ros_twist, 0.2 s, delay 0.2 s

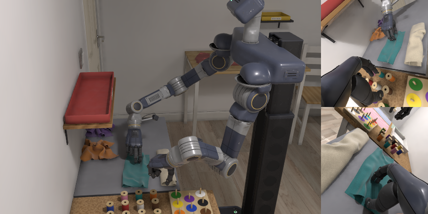R 500 -41 17, 5 4 -100, 0 100 4, 46, tips 15 16 124, 24 77 125, 6 77 126, -10 40 66, -22 39 60. L 415 282 143, 7 -7 -100, -70 70 -10, 44, tips 15 -17 124, 24 -77 125, 7 -77 125, -10 -40 66, -21 -39 59. Base. Camera 508 1289 942, -8 -89 -44, -100 9 0

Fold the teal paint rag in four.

right_twist: {linear: {x: -0.001, y: 0.001, z: -0.009}, angular: {x: 0.00, y: 0.00, z: 0.00}}
right_gripper: {position: 0.046}
right_thumb: {thumb_x: 0.000, thumb_y: 0.000, thumb_z: 0.000}
right_index: {index_x: 0.000, index_y: 0.000, index_z: 0.000}
right_middle: {middle_x: 0.000, middle_y: 0.000, middle_z: 0.000}
right_ring: {ring_x: 0.000, ring_y: 0.000, ring_z: 0.000}
right_little: {little_x: 0.000, little_y: 0.000, little_z: 0.000}
left_twist: {linear: {x: 0.000, y: 0.000, z: 0.000}, angular: {x: 0.00, y: 0.00, z: 0.00}}
left_gripper: {position: 0.045}
left_thumb: {thumb_x: 0.000, thumb_y: 0.000, thumb_z: 0.000}
left_index: {index_x: 0.000, index_y: 0.000, index_z: 0.000}
left_middle: {middle_x: 0.000, middle_y: 0.000, middle_z: 0.000}
left_ring: {ring_x: 0.000, ring_y: 0.000, ring_z: 0.000}
left_little: {little_x: 0.000, little_y: 0.000, little_z: 0.000}
cmd_vel: {linear: {x: 0.000, y: 0.000}, angular: {z: 0.00}}
